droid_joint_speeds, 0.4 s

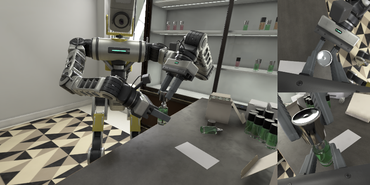R joints 60 -2 -50 55 -87 63 -60, 524 166 858, -6 88 -47, 100 6 0, 31. L joints 71 43 -50 92 -92 88 -23, 522 161 938, 21 -47 -86, -92 -40 0, 31. Torso joints 302. Camera 1047 4 1088, -96 12 -27, 11 99 6

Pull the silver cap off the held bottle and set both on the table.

[0.00, 0.01, 0.00, 0.01, 0.00, 0.00, 0.00, 1.00, 0.15, -0.04, 0.03, -0.06, 0.06, 0.13, 0.04, 0.99, 0.000]
